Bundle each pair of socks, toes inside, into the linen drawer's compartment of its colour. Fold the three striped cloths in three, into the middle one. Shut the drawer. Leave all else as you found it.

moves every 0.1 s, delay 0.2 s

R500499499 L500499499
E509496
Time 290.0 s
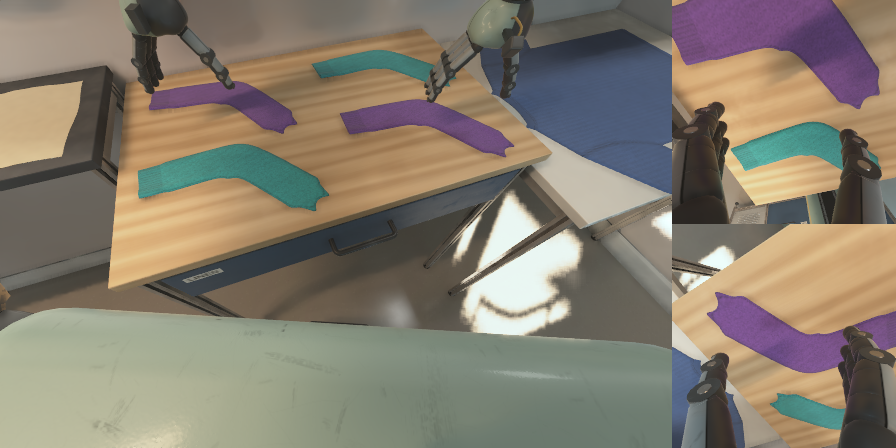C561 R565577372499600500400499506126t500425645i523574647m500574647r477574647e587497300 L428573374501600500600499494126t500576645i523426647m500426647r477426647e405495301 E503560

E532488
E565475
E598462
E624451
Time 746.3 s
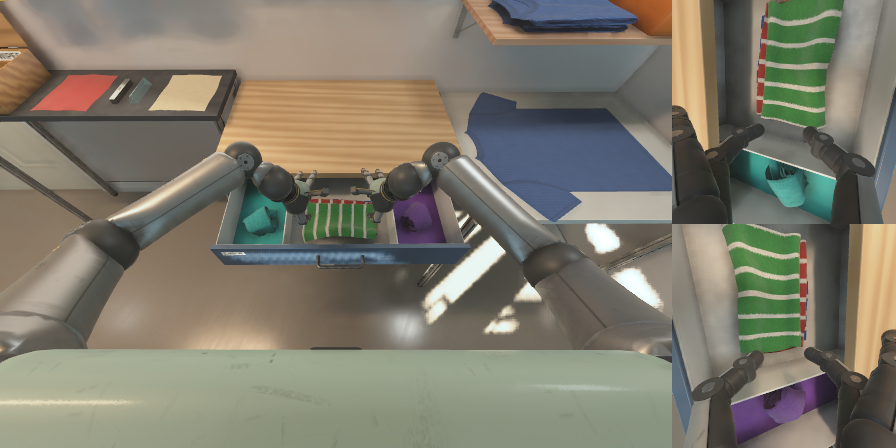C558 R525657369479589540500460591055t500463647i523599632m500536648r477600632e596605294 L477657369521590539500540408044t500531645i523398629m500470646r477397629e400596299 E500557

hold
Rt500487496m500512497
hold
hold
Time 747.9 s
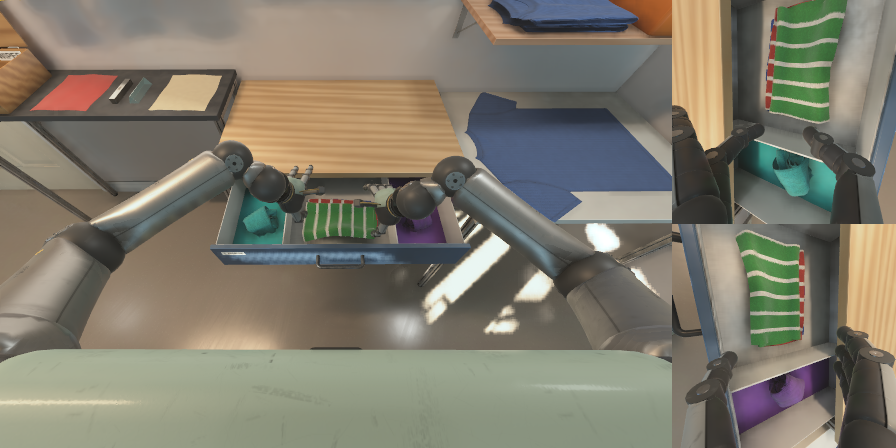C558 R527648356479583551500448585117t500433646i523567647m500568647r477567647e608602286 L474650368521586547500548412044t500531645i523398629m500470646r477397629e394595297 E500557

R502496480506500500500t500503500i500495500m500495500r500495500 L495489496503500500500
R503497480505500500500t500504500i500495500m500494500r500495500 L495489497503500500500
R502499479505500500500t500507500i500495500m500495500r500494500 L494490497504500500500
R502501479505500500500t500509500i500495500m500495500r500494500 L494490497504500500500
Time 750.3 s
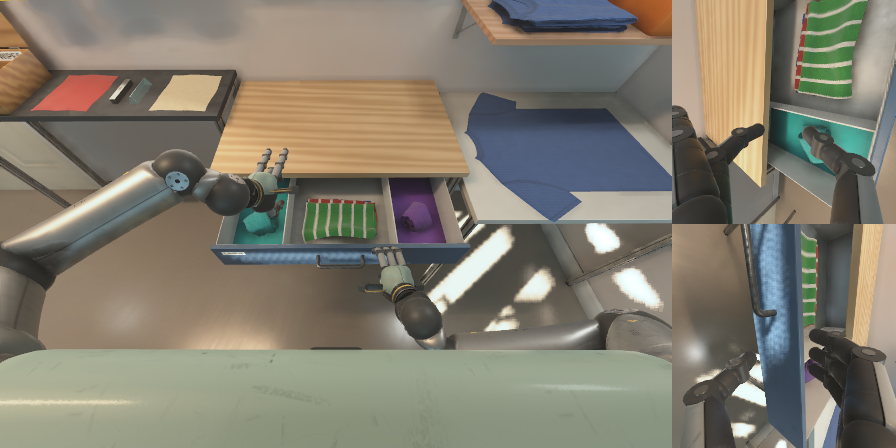C558 R532667323486563576500423564058t500460645i523535646m500535646r477535646e615609265 L460631362519572567500568426044t500531645i523398629m500470646r477397629e377588284 E500557

R501520500501500500500i500495500m500495500r500495500 L491492496504500501500
R501518500501500500500t500506500i500495500m500495500r500495500 L491492496503500501500
R500515501501500500500i500495500m500495500r500495500 L492493497503499500500
R500512503501500500500t500505500i500495500m500495500r500495500e497501505 L493494497
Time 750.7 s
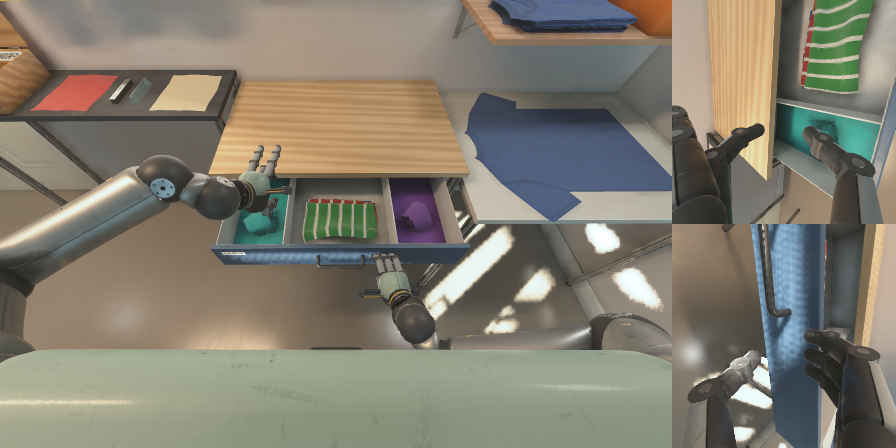C558 R532676324486562577500422562047t500465645i523530646m500530646r477530646e614611264 L456627361518569570499571430044t500531645i523398629m500470646r477397629e373586280 E500557

R500510506t500505500i500496500m500496500r500496500 L495495497502500500500
R501507506t500505500i500497500m500497500r500497500 L496496498502500500500
R501504504t500505500 L497497498
Rt500505499i500498500m500498500r500498500 L499497499501500500500
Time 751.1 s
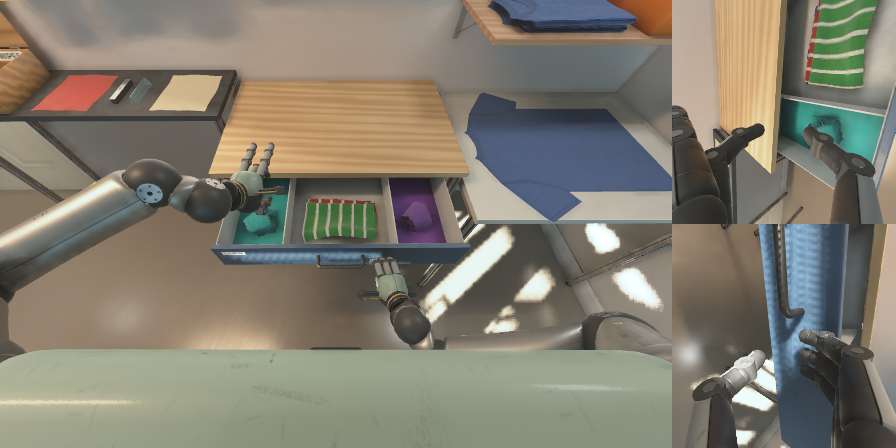C558 R532681326486561578500421561036t500471645i523525646m500524646r477524646e613612266 L453625361517567572500574432044t500531645i523398629m500470646r477397629e370584277 E500557

R500500500t500510497i500494499m500494499r500494499
Rt500501500i500499500m500500501r500500501
Ri500501500m500501500r500501500
hold
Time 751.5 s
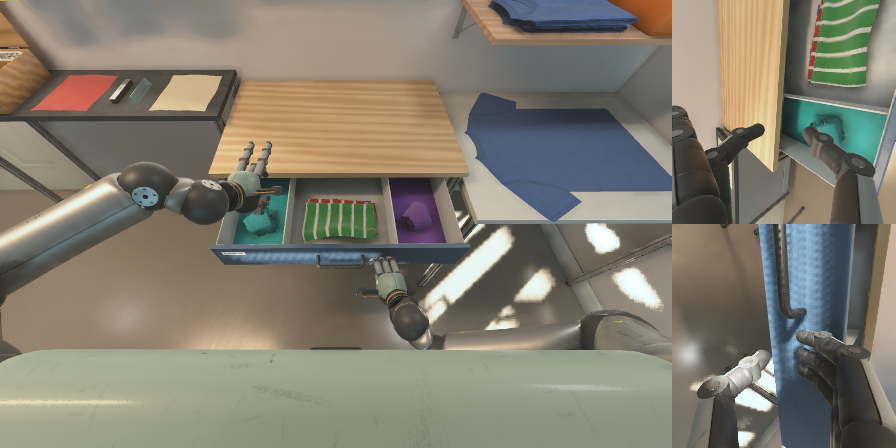C558 R532682327486561578500421561025t500478643i523521646m500521646r477521646e613612266 L453624361517566573500574433044t500531645i523398629m500470646r477397629e370584276 E500557

R500499500r500501500 L500499498
R500499503
R501499506 L500499499
R501500507
R500499507
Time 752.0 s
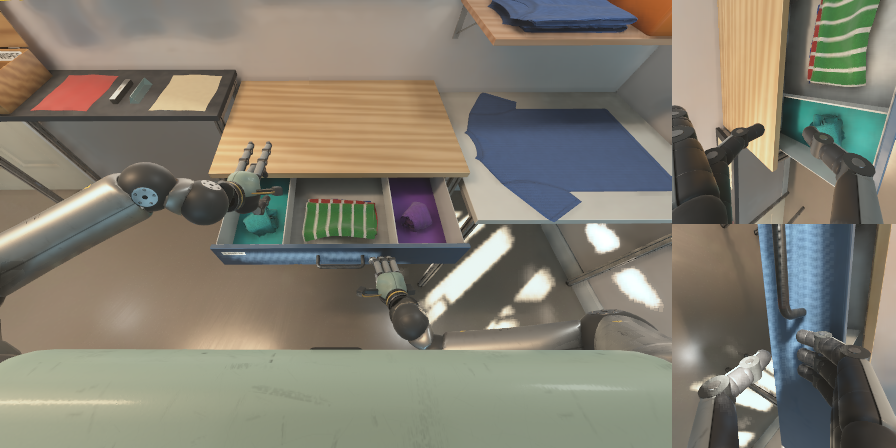C558 R532682328486561578500421561030t500475645i523523646m500523646r477523646e613611267 L452624360517566573500574433044t500531645i523398629m500470646r477397629e370584276 E500557

R500499507
R500499507
R500499507
R500499508
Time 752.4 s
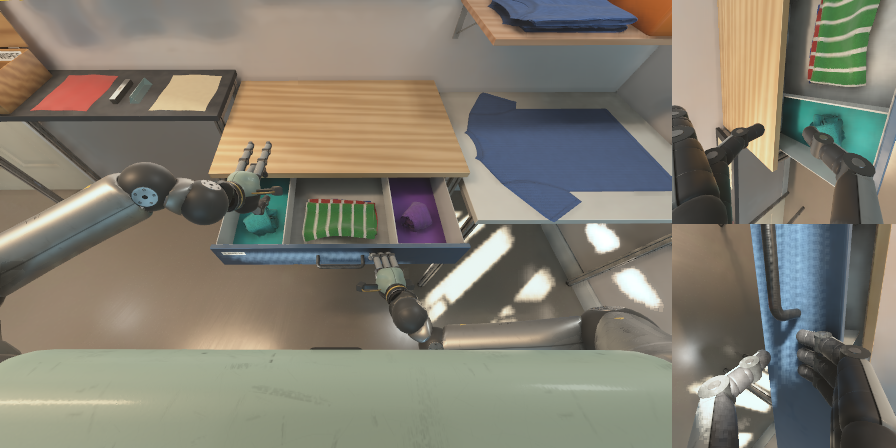C558 R532682331486561578500421561030t500475645i523523646m500523646r477522646e613611268 L452625361517566573500574433044t500531645i523398629m500470646r477397629e370584276 E500557

R501500510r500504501
R501500512
R501500513r500506501
R501499515501500500500r500506502e499496509
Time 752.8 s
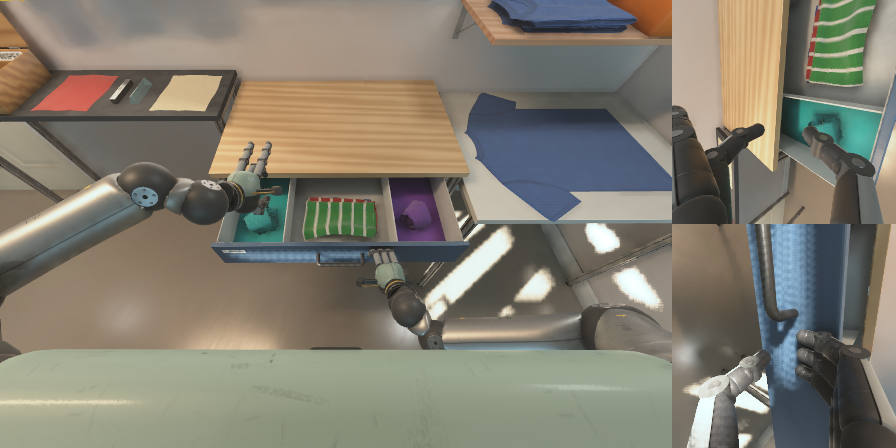C557 R532682335486561578500421561029t500475645i523523646m500523646r477520645e613610269 L452624361517566573500574433044t500531645i523398629m500470646r477397629e370584276 E500557

R500499516r500506502
R500499518r500507502
R501499520r500508502
R501499522501500500500r500508502
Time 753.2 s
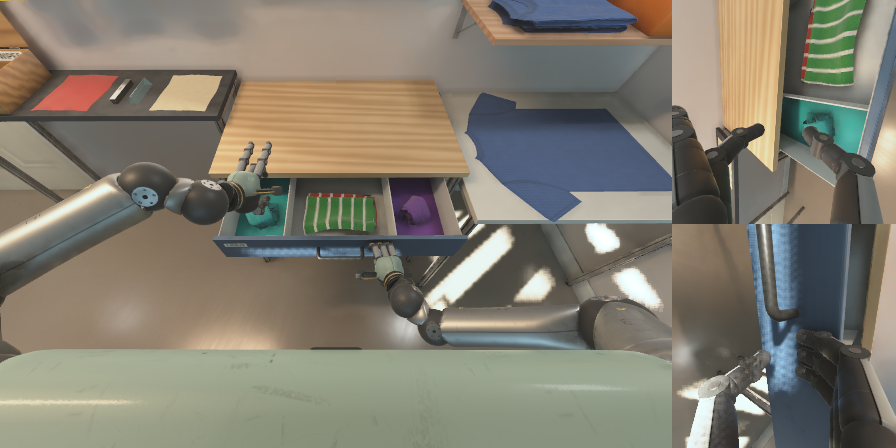C558 R532682341486560579500421561029t500475645i523523646m500523646r477520646e612609272 L452624361517566573500574433044t500531645i523398629m500470646r477397629e370584276 E500557

R501499522
R500498523r500508502
R500498524r500508502e497496511
R500499523501499500500e497496511
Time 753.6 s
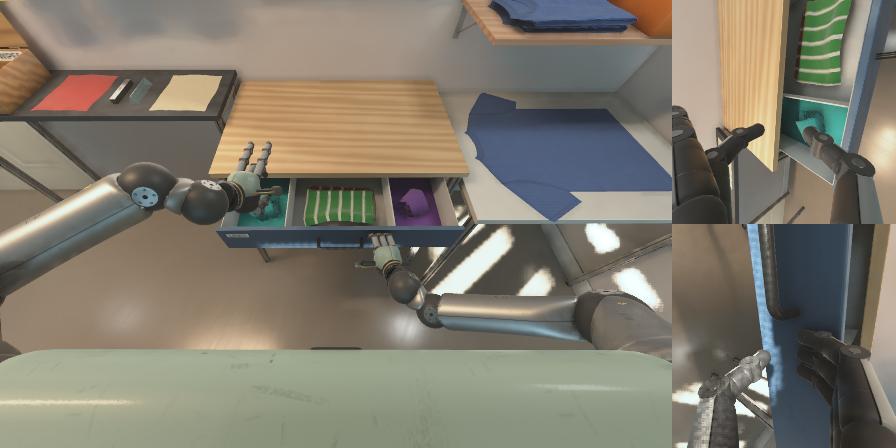C558 R532682350487560579500420560029t500475645i523523646m500523646r477521646e611608275 L452624361517566573500574433044t500531645i523398629m500470646r477397629e370584276 E500557

R500499523r500508502e496497509
R500498523501500500500r500508502e495498508
R500498523e495499508
R500498523501500501500e495499509
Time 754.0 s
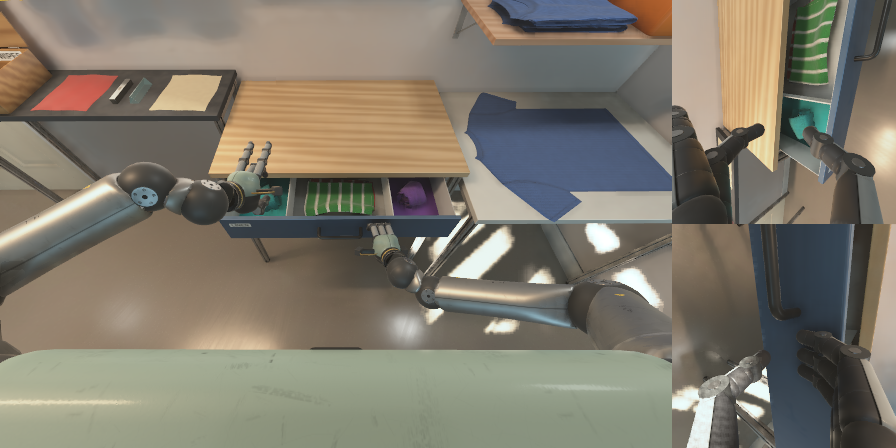C558 R532682358486559580499420560029t500475645i523523646m500523646r477523647e610607278 L452624361517566573500574433044t500531645i523398629m500470646r477397629e370584276 E500557

R500498523
R500498523501500500500
R500498523
R500498523501499500500
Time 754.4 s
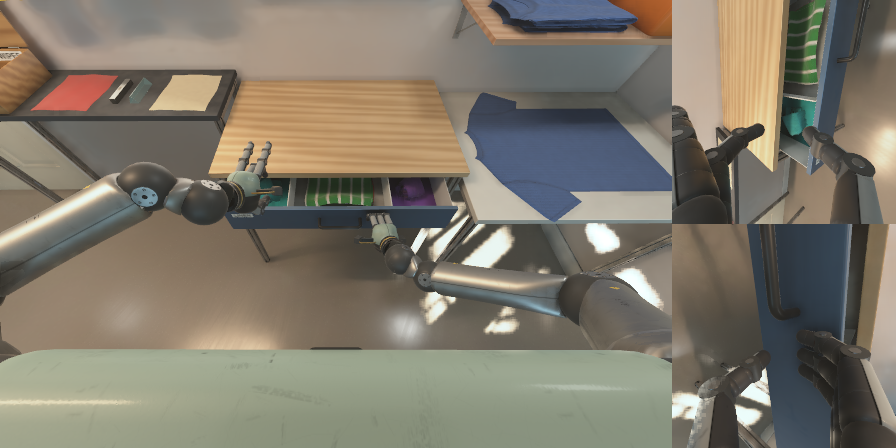C558 R532682369486558580500419559029t500475645i523523646m500523646r477524647e607607282 L452624360517566573500574433044t500531645i523398629m500470646r477397629e370584276 E500557

R501498523r500506501
R501499523501500500500
R500499522e490498511
R500499521r500505501
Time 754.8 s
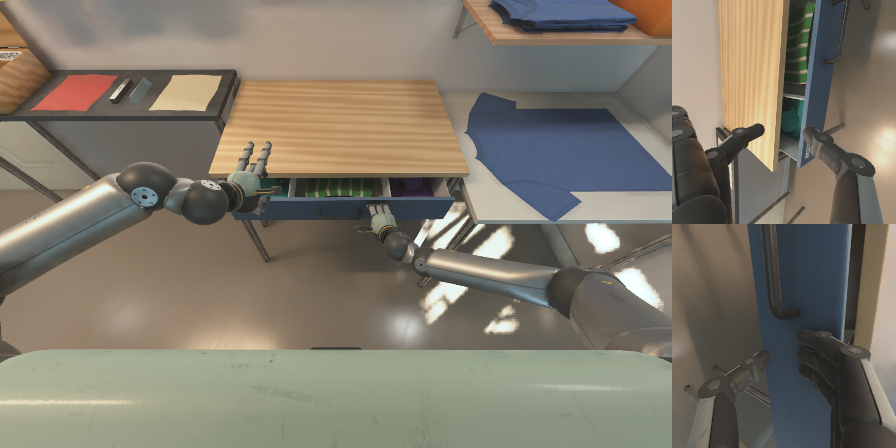C558 R532682378486557581500418558029t500475645i523523646m500523646r477524647e604607285 L452624360517566573500574433044t500531645i523398629m500470646r477397629e370584276 E500557

R500498520501500500500
R500499518
R501499517r500504501
R501499515
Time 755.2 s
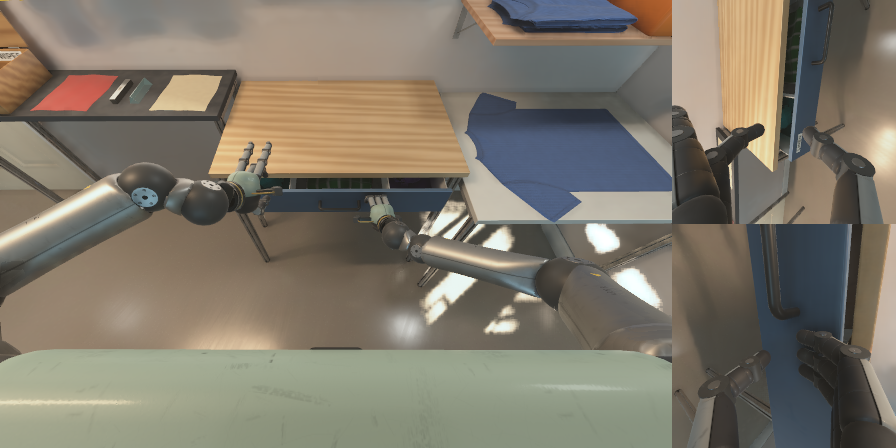C558 R532682387487556581500418557029t500475645i523523646m500523646r477524647e600607289 L452625360517566573500574433044t500531645i523398629m500470646r477397629e370584276 E500557

R501499513
R500499510
R500499508r500503501
R500499507501499500500
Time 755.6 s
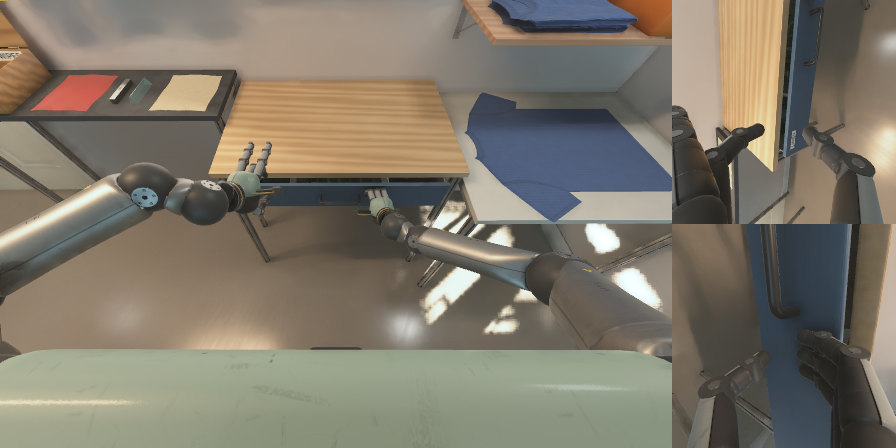C558 R532682393487556582500418557029t500475645i523523646m500523646r477524647e597607291 L452625360517566573500574433044t500531645i523398629m500470646r477397629e370584276 E500557

R500499505
R500499503
Rr500503500
hold
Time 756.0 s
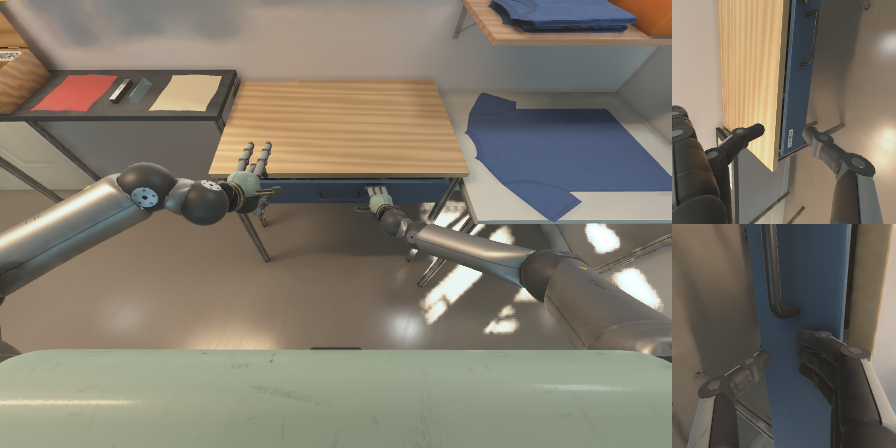C558 R532682396486556582500417556029t500475645i523523646m500523646r477524647e596607292 L452625360517566573500574433044t500531645i523398629m500470646r477397629e370584276 E500557

R500499500r500503500
hold
Rr500502501
hold
R500499500
R500499502
R500500504
R500500505
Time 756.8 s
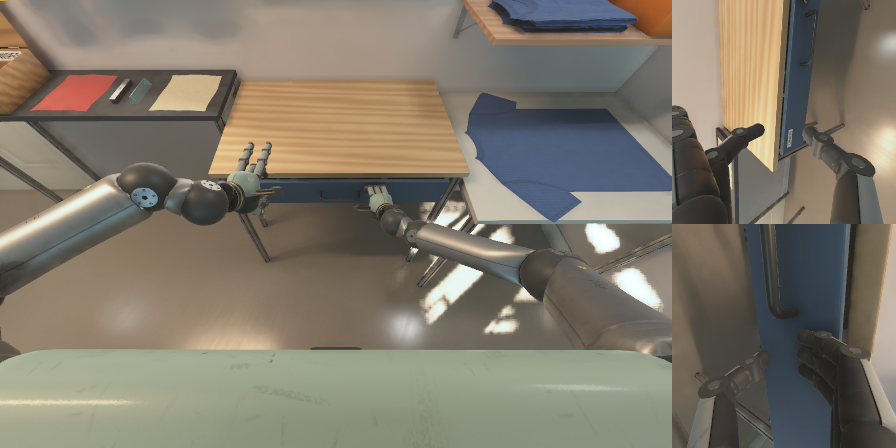C558 R532682396486556582500417556029t500475645i523523646m500523646r477523647e596607292 L452625360517566573500574433044t500531645i523398629m500470646r477397629e370584276 E500557

R500500506
R500499506e496497506
R501499505
R501499505
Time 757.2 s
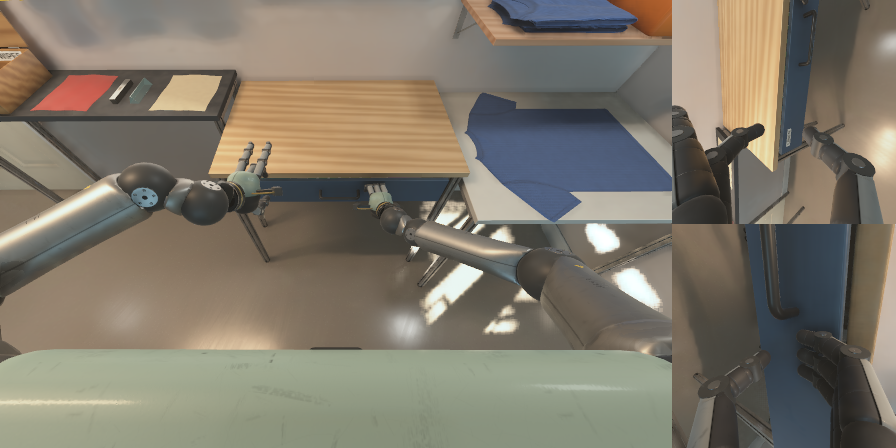C558 R532682399486556582500417556029t500475645i523523646m500523646r477523646e594607293 L452625360517566573500574433044t500531645i523398629m500470646r477397629e370584276 E500557

R501499504r500504501
R501499504
R501499504
hold
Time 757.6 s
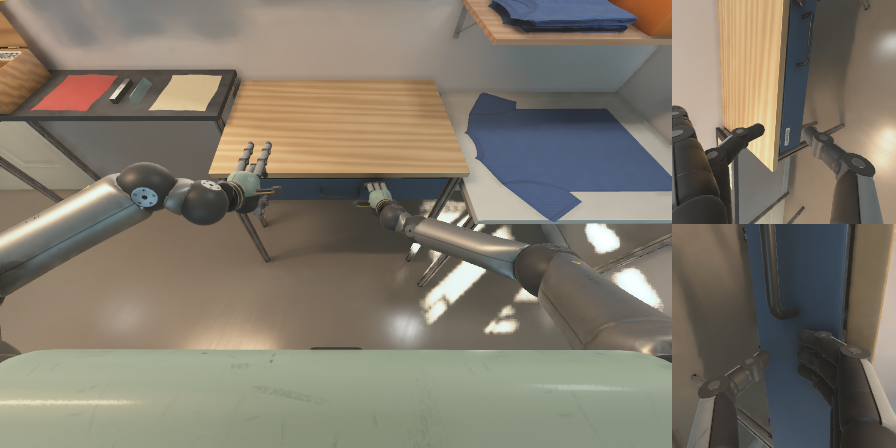C558 R532682401486556582500417556029t500475645i523523646m500523646r477522646e594606294 L452624360517566573500574433044t500531645i523398629m500470646r477397629e370584276 E500557

Rr500506502
hold
Rr500507502
R501500501m500501500r500508502 Lt500501500
R501500498
R501499494t500498500i500502500m500502500r500511502 L500500499t500502500m500498500
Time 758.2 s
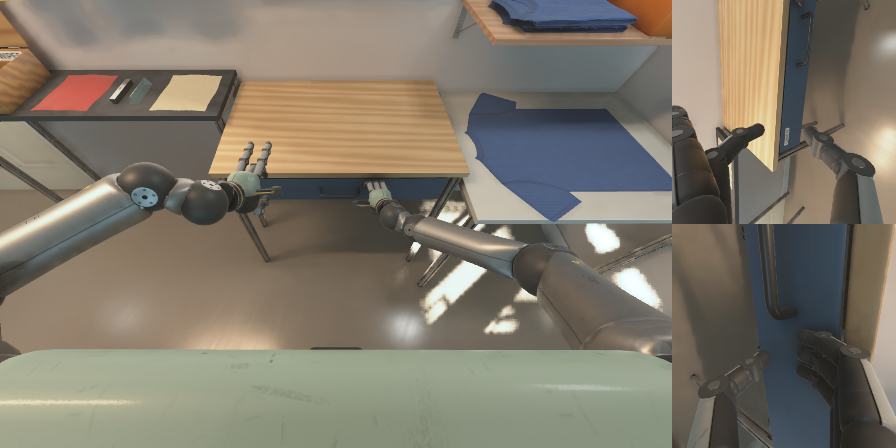C558 R532682401486555582500417556030t500475645i523523646m500523646r477521646e593606294 L452624360517566573500574433044t500531645i523398629m500470646r477397629e370584276 E500557

R501498487r500510502
R501498480t500497500i500503500m500503500r500508501 L500499498t500502500
R501498474t500497500i500503500m500503500r500501499 L500499497t500503500m500497500
R500497473t500497500i500503500m500503500r500497498e512499491 L499500497m500498500
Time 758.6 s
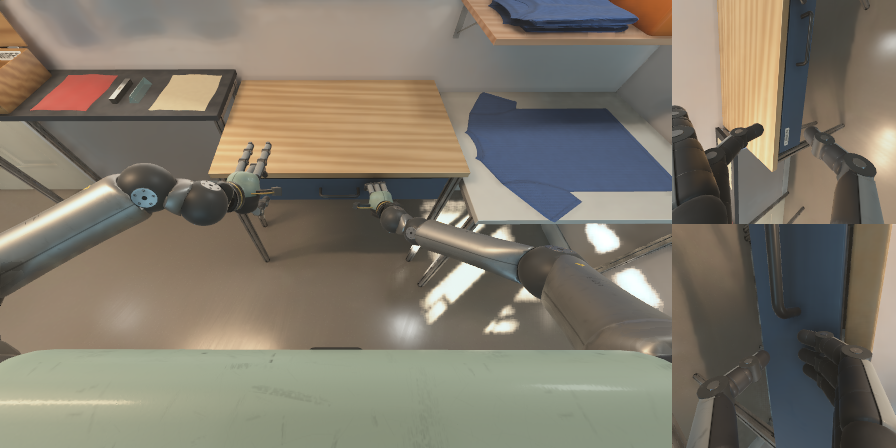C558 R532682396486556582500417556033t500474645i523525646m500525646r477531648e597607291 L452625360517566573500574433047t500533645i523398629m500468646r477397629e369584275 E500557

R500497476t500495500i500505500m500505500r500499499e511498493 L499501498t500505500m500495500
R501496479t500497500i500503500m500503500r500499499e511498493 L499501498t500502500m500498500
R502495482499500501500t500494500i500505500m500505500r500503500 L499501498501500500500t500505500m500496500
R504494483t500497500i500502500m500502500r500501500 L499500498t500502500m500499500
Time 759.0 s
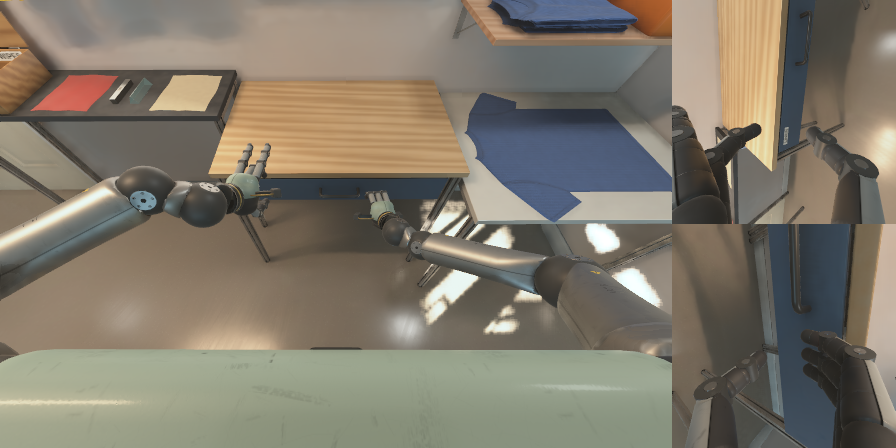C558 R532680386486556582500417556042t500470645i523529646m500529646r477530647e602606288 L452625360517566573500574433054t500536645i523398629m500465646r477397629e369584274 E500557

R504493484t500495500i500505500m500505500r500505500 L499500497t500505500m500495500
R505494484t500498500i500502500m500502500r500502500 L499500497t500502500m500498500
R505493486t500495500i500505500m500505500r500505500 L499501498t500505500m500495500
R505492487499500500500t500498500i500502500m500502500r500502500 L499501498t500502500m500498500
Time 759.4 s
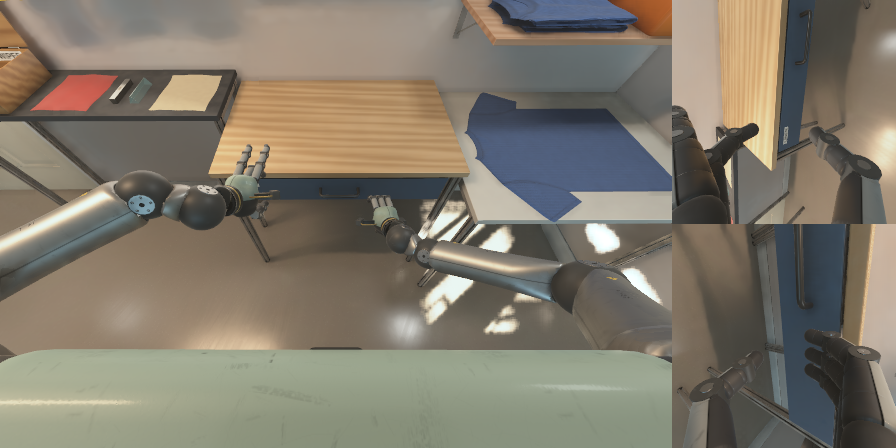C558 R534678379486556581500418557050t500466645i523533646m500533646r477533646e607605284 L451626359517565574500575434061t500540645i523398629m500461646r477397629e368583273 E500557

R506492488t500495500i500505500m500505500r500505500 L499501498t500505500m500495500
R507491489t500498500i500502500m500502500r500502500 L499500498501500500500t500502500m500498500
R506491489500499500500t500495500i500505500m500505500r500505500 L499500497t500505500m500496500
R506491490t500498500i500502500m500502500r500502500 L499500497t500502500m500498500
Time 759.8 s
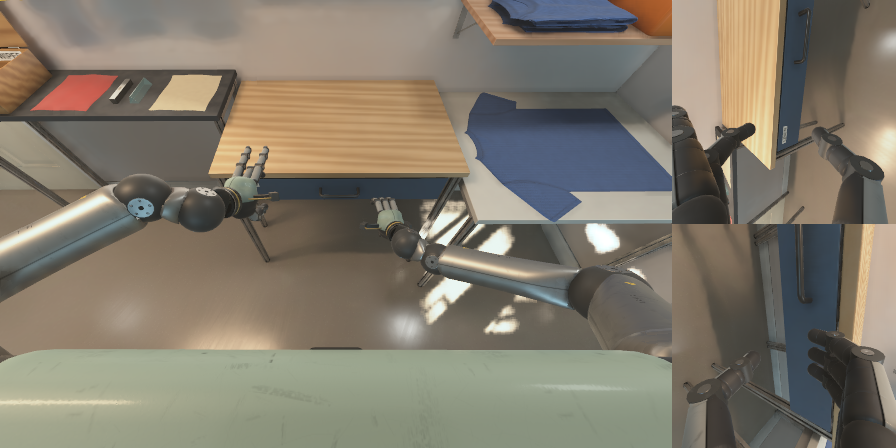C558 R536675374486557581500418558057t500462645i523537646m500537646r477537646e612603281 L451627359517565574500575434068t500543645i523398629m500458646r477397629e367583271 E500557

R507491490t500495500i500505500m500505500r500505500 L499501498t500505500m500495500
R506490490499500501500t500498500i500502500m500501500r500502500e510491497 L499501498t500502500m500498500
R506490490t500495500i500505500m500504500r500505500 L499501497t500505500m500496500
R505489490t500498500i500501500m500501500r500501500 L499500497t500502500m500498500
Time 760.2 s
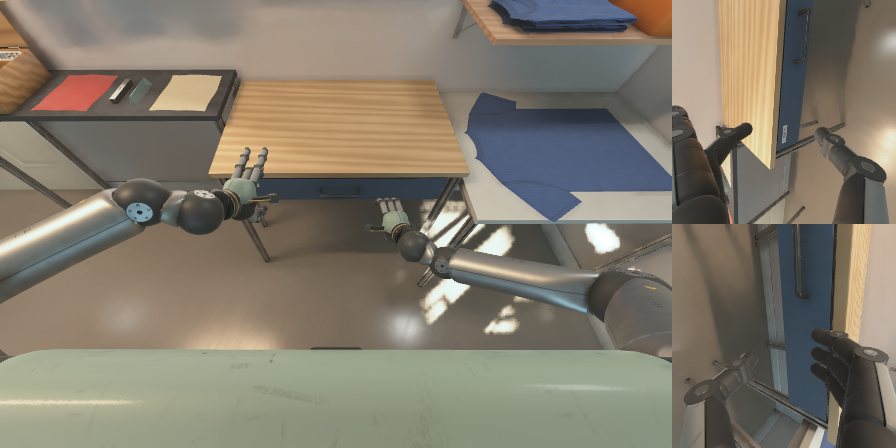C558 R539671370485558580500419558064t500459645i523540646m500540646r477540646e617600279 L450627358517565574500575434075t500547645i523398629m500454646r477397629e366583270 E500557

R506488490499500500500t500495500i500504500m500505500r500504500 L499500498501500500500t500505500m500495500
R506487491t500498500i500501500m500502500r500501500 L499500498t500502500m500498500
R506487491499499500500t500495500i500505500m500505500r500505500 L499501498t500505500m500496500
R505487491499499500500t500498500i500501500m500501500r500502500 L499501497t500502500m500499500
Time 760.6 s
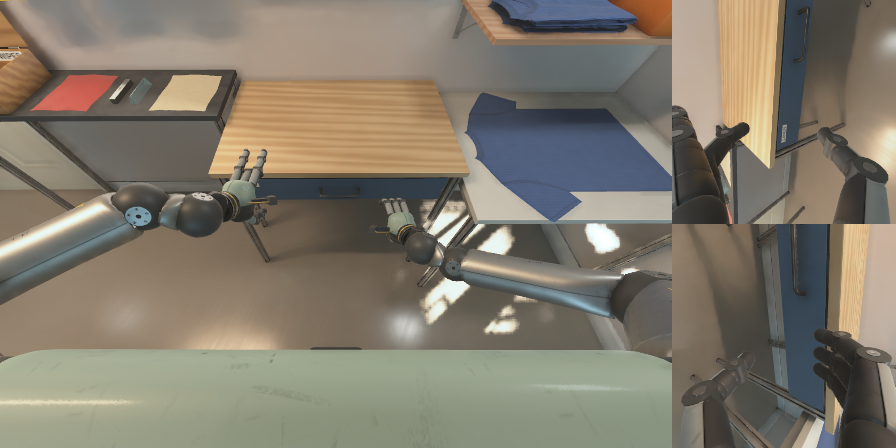C558 R541666366484559580500420559071t500455645i523543646m500544646r477543646e621596277 L449628357517564575500576435082t500550645i523398629m500451647r477397629e366583269 E500557

R505485491499500500500t500495500i500504500m500504500r500505500 L499501497t500505500m500496500
R506484491499500500500t500498500i500501500m500501500r500501500 L499501497t500501500m500499500
R506483492499500500500t500495500i500505500m500505500r500504500 L499500498t500504500m500496500
R506483492499500500500t500498500i500502500m500502500r500501500 L499500498501500500500t500501500m500499500
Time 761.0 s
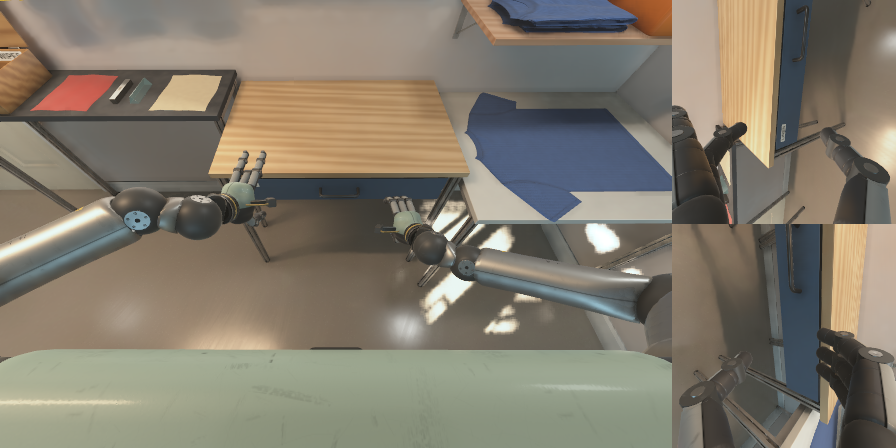C558 R544660362484560578500421561077t500452645i523546646m500546646r477547647e625592274 L449628357517564575500576435088t500553645i523398629m500448647r477397629e365582268 E500557

R506483492499500501500t500495500i500505500m500505500r500504500 L498501498t500505500m500496500
R506481493499500501500t500499500i500501500m500501500r500501500 Lt500502500m500499500
R507481493498499500500t500496500i500504500m500504500r500504500e510482498 L499501497t500505499m500496500
R506482493t500499500i500501500m500501500r500501500 L499501497t500501499m500499500
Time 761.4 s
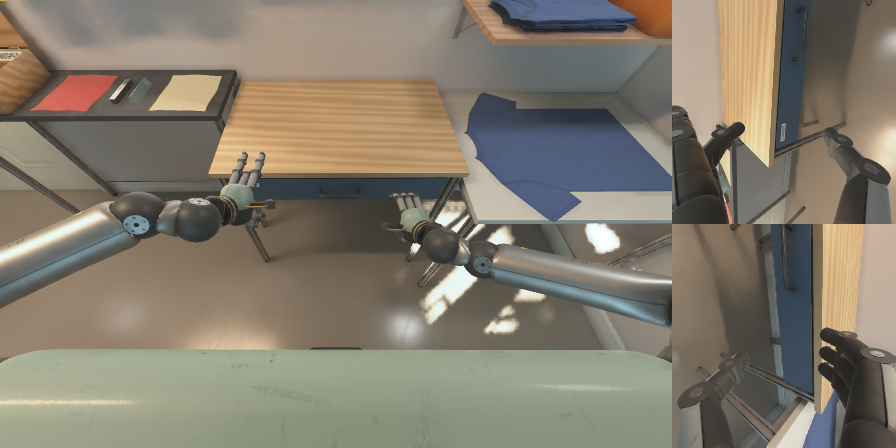C558 R546654359483561577500421562083t500449645i523550647m500550647r477549647e629588272 L448629356517564575500576435092t500556645i523398629m500446647r477397629e365582267 E500557

R506482494499500500500t500496500i500504500m500504500r500505500 Lt500504500m500496500
R505484495t500499500i500501500m500501500r500501500 L499500498t500501500m500499500
R504485496499500500500t500496500i500504500m500504500r500504500 L499500498t500505500m500496500
R503489496t500498500i500501500m500501500r500501500 L499500498t500501500m500499500
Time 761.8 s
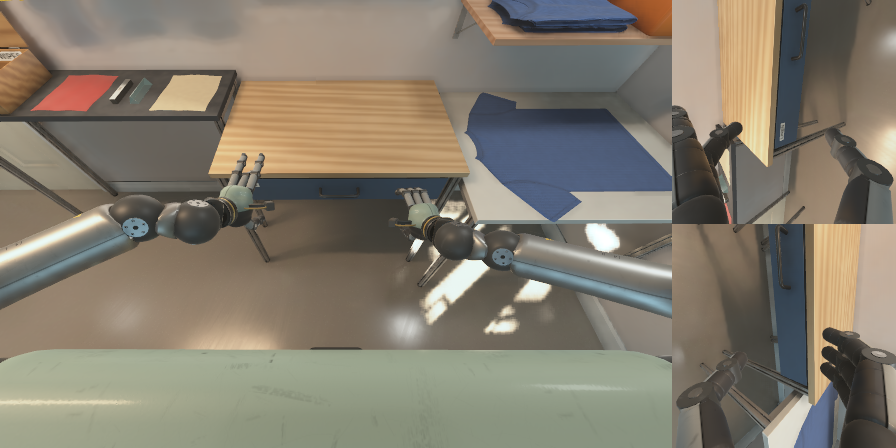C558 R548646357483562576500423563088t500447645i523552647m500552647r477552647e633582270 L448629356518564575500576435098t500559645i523398629m500443647r477397629e364582266 E500557

R502493498t500495500i500504500m500504500r500504500 L499500499501500500500t500504500m500495500
R501496499t500493500i500507500m500507500r500507500 Lt500507500m500493500
R501497499t500490500i500510500m500510500r500510500 Lt500510500m500490500
Rt500488500i500511500m500511500r500511500 L500499499t500509501m500489500
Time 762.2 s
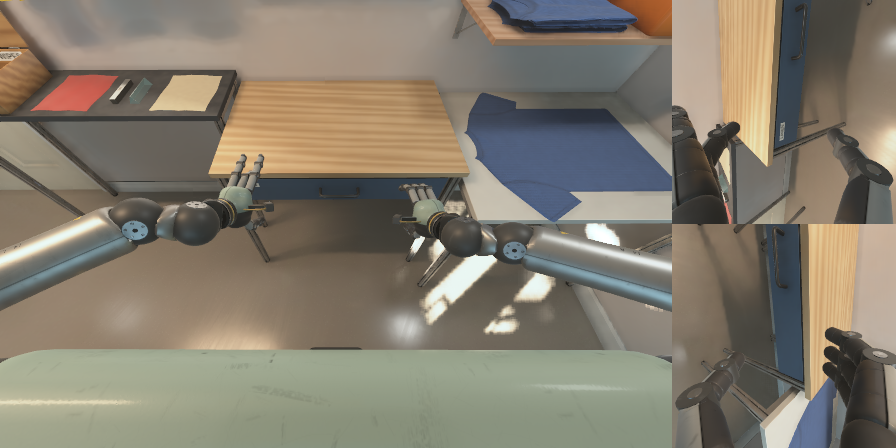C558 R550642356483563576500423564096t500442645i523556647m500557647r477556647e634578269 L448630355518563576500577436107t500563645i523398629m500438647r477397629e364582265 E500557

Rt500489500i500511500m500511500r500511500 Lt500507501m500491500
Rt500492501i500511500m500510500r500511500 Lt500506500
Ri500507500
Rt500495500m500503500
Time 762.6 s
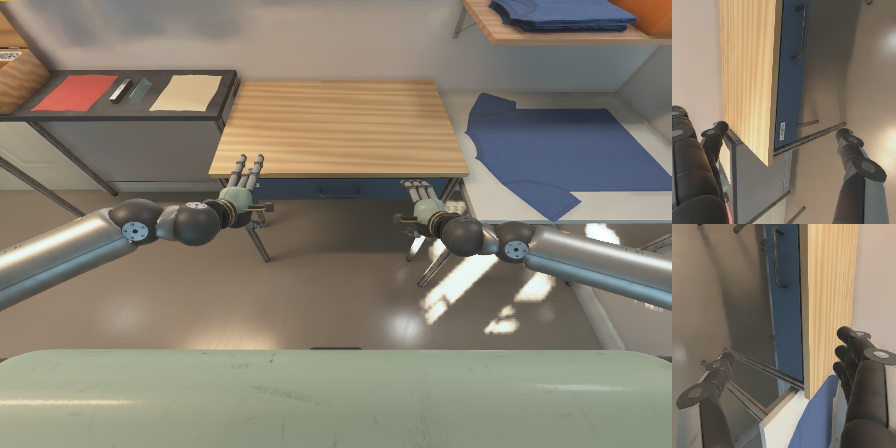C558 R550642356483563576500423564121t500431645i523569647m500569647r477569647e635578269 L448630355518563576500577436126t500572646i523398629m500426647r477397629e364582265 E500557

Rt500496499
hold
hold
hold
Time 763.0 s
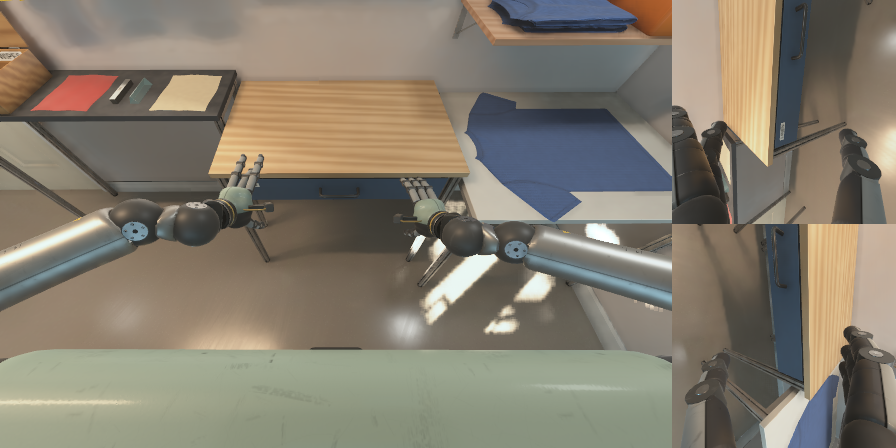C558 R550642356483563576500423564126t500425645i523574647m500574647r477574647e635578269 L448630355518563576500577436126t500575645i523398629m500426647r477397629e364582265 E500557

hold
hold
hold
hold
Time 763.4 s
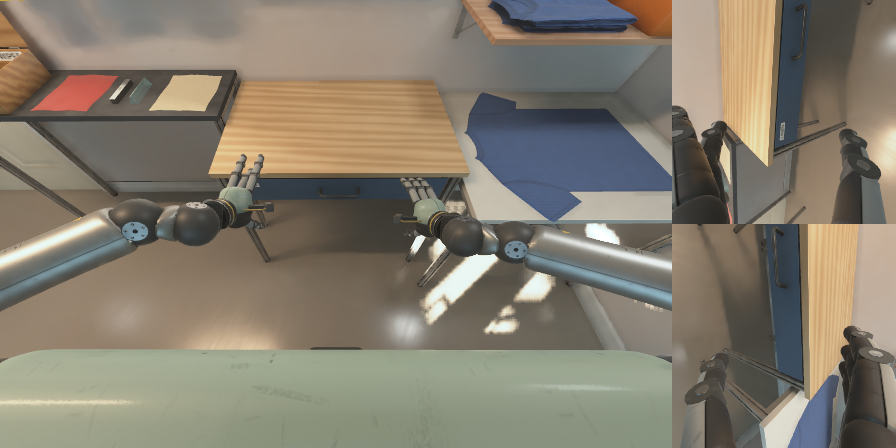C558 R550642356483563576500423564126t500425645i523574647m500574647r477574647e635578269 L448630355518563576500577436126t500576645i523398629m500426647r477397629e364582265 E500557

hold
hold
hold
hold
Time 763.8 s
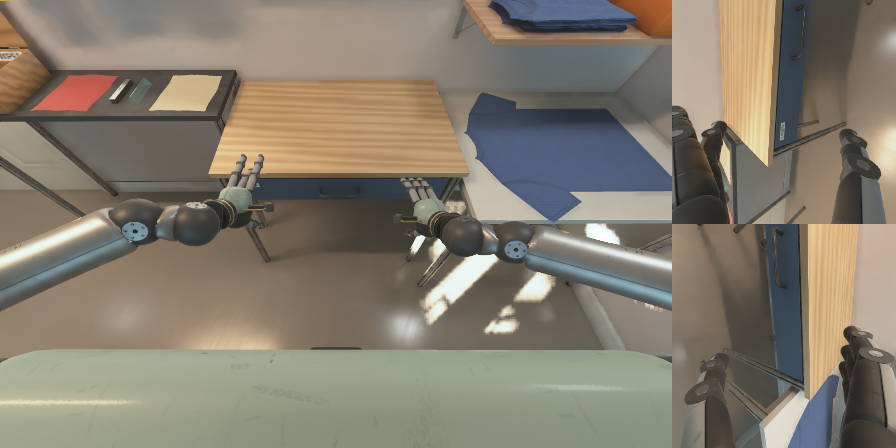C558 R550642356483563576500423564126t500425645i523574647m500574647r477574647e635578269 L448630355518563576500577436126t500576645i523398629m500426647r477397629e364582265 E500557

done
